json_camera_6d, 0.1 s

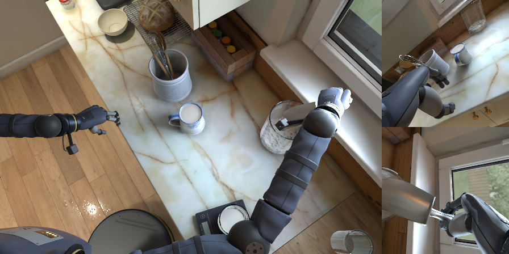R 423 -48 800, 65 28 71, 13 -96 26, 0, tips 16 41 123, 25 52 125, 7 48 123, -11 43 56, -22 42 51. L -297 0 1002, 22 28 93, -79 61 0, 42, tips 15 -18 124, 24 -75 125, 6 -75 125, -10 -41 66, -21 -39 60. Camera 1102, -5 -36 -93
{"right": {"position": [0.423, -0.048, 0.800], "rotation": [-0.751, 0.072, 0.657, 0.131, -0.958, 0.255], "gripper": 0.000, "thumb": [0.016, 0.041, 0.123], "index": [0.025, 0.052, 0.125], "middle": [0.007, 0.048, 0.123], "ring": [-0.011, 0.043, 0.056], "little": [-0.022, 0.042, 0.051]}, "left": {"position": [-0.297, 0.000, 1.002], "rotation": [0.568, 0.740, -0.361, -0.792, 0.610, 0.003], "gripper": 0.042, "thumb": [0.015, -0.018, 0.124], "index": [0.024, -0.075, 0.125], "middle": [0.006, -0.075, 0.125], "ring": [-0.010, -0.041, 0.066], "little": [-0.021, -0.039, 0.060]}}

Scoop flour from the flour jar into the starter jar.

{"right": {"position": [0.453, -0.054, 0.797], "rotation": [-0.657, -0.028, 0.753, 0.265, -0.944, 0.196], "gripper": 0.000, "thumb": [0.018, 0.064, 0.112], "index": [0.021, 0.041, 0.121], "middle": [0.005, 0.040, 0.118], "ring": [-0.011, 0.042, 0.056], "little": [-0.021, 0.041, 0.051]}, "left": {"position": [-0.298, 0.000, 1.002], "rotation": [0.568, 0.740, -0.361, -0.792, 0.610, 0.003], "gripper": 0.042, "thumb": [0.015, -0.017, 0.124], "index": [0.024, -0.075, 0.125], "middle": [0.006, -0.075, 0.125], "ring": [-0.010, -0.041, 0.065], "little": [-0.021, -0.039, 0.060]}}
